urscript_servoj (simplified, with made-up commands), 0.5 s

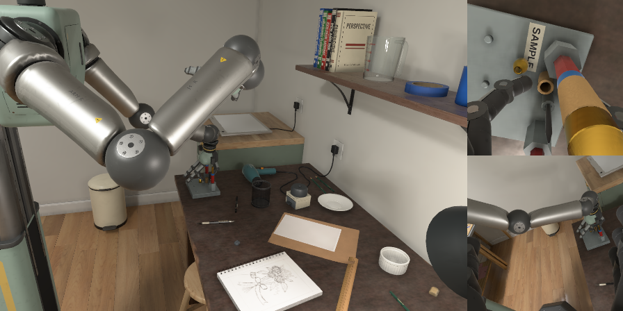R joints 52 45 -30 106 -68 35 170, 497 -56 1354, -12 96 -25, 92 1 -38, 126, tips 0 -75 145, 23 74 147, 0 74 147, -23 74 147. L joints 33 4 18 42 46 -69 132, 561 439 811, -6 14 -99, 97 23 -3, 24, tips 0 22 145, 23 -102 130, 0 -20 147, -23 -102 129. Torso joints 926. Base. Camera 313 -984 1520, 24 89 -38, 97 -25 3
right: servoj([0.9069, 0.7940, -0.5277, 1.8548, -1.1900, 0.6150, 2.9667])
right: rq_move(0)
right: set_thumb([0.000, -0.075, 0.145])
right: set_index([0.023, 0.074, 0.147])
right: set_middle([0.000, 0.074, 0.147])
right: set_ring([-0.023, 0.074, 0.147])
left: servoj([0.5765, 0.0752, 0.3109, 0.7297, 0.8014, -1.2079, 2.3021])
left: rq_move(206)
left: set_thumb([0.000, 0.022, 0.145])
left: set_index([0.023, -0.102, 0.130])
left: set_middle([0.000, -0.020, 0.147])
left: set_ring([-0.023, -0.102, 0.129])
set_torso([0.926])
set_base([0.000, 0.000, 0.0000])

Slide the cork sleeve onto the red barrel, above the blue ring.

left: servoj([0.5781, 0.0737, 0.3167, 0.7208, 0.7925, -1.1970, 2.3078])
left: rq_move(224)
left: set_thumb([0.000, 0.017, 0.145])
left: set_index([0.023, -0.103, 0.129])
left: set_middle([0.000, -0.015, 0.147])
left: set_ring([-0.023, -0.103, 0.129])
set_base([0.000, 0.000, 0.0001])
